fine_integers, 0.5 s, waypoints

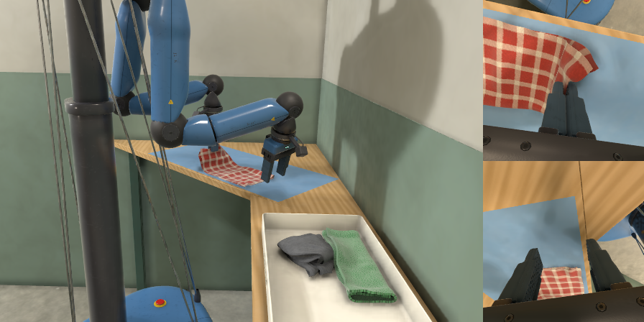R 361 -206 873, 0 31 -95, -94 -31 -11, 57. L 296 128 878, 1 3 -100, -35 94 2, 5. Base. Camera -202 -1193 1241, 40 87 -28, 91 -42 2
36112,-20632,87284,-23397,16598,2601,5673,29645,12809,87805,-5536,30747,413,467,0,0,0

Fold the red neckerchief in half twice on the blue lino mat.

36121,-20658,87260,-23395,16598,2606,5673,33155,2989,90334,-5275,29853,-480,621,-3,1,0
